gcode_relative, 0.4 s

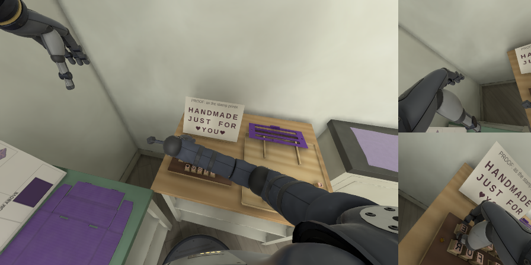R 537 -28 39, 0 0 -100, 89 -46 0, 7, tips 16 32 124, 16 62 126, 7 45 62, -10 42 56, -22 42 50. L 537 203 474, 0 0 -100, -100 0 0, 96, tips 15 12 123, 21 -106 124, 4 -106 125, -13 -107 122, -28 -104 102. Base. Camera 125 -16 665, 63 -13 -77, -21 -98 0

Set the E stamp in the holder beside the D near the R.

T1 G91 G1 X-0.1 Y-0.4 Z8.3 A0.0 B0.0 C0.0 S13.7
T1 M100 (thumb) -0.2 -4.1 0.1
T1 M100 (index) -0.1 2.9 0.2
